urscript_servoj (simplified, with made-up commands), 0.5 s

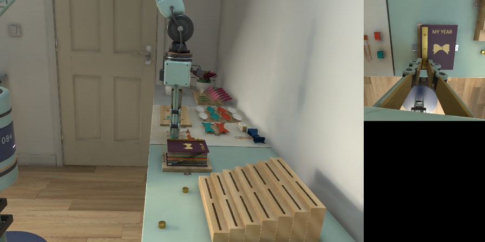R joints 3 40 113 0 27 3, 733 -34 111, 0 0 -100, -10 -100 0, 17. Torso joints 149. Base. Camera 701 -1068 466, 5 95 -30, 100 -3 6
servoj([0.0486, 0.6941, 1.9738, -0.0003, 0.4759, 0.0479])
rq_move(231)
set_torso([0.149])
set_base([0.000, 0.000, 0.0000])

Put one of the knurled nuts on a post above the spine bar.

servoj([0.0489, 0.6985, 1.9764, 0.0005, 0.4656, 0.1507])
rq_move(255)
set_base([0.000, 0.000, 0.0001])
